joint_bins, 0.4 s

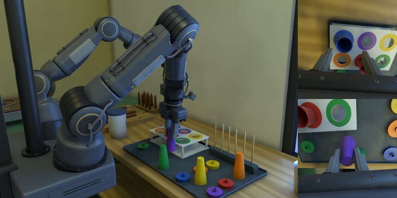R joints 9 45 26 105 -47 46 48, 452 -101 917, 1 12 -99, 0 -99 -12, 29. L joints -24 61 -21 64 4 60 11, 599 60 941, 0 -8 -100, 0 -100 8, 63. Torso joints 572. Base. Camera -244 -947 1380, 55 78 -28, 81 -58 -4

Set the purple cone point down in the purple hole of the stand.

188 125 169 133 170 113 68 57 156 98 162 169 160 101 94 146 128 128 128 128
